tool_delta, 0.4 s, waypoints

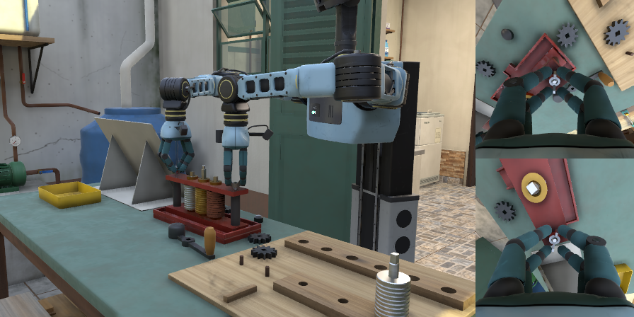R -177 217 1252, 0 100 0, -91 0 -41, 8, tips 19 -12 131, 19 12 131, -19 12 131, -19 -13 132. L -5 217 1070, 0 100 0, -2 0 -100, 6, tips 19 10 131, 19 -12 131, -19 -11 131, -19 12 131. Base. Camera 363, 0 15 99, 100 0 0

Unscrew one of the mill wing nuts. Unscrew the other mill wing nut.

R500500500500500490497t500500500i500497499m500499500r500502499 L500500500500500490501t500501500i500500500m500499500r500500500 B500500500
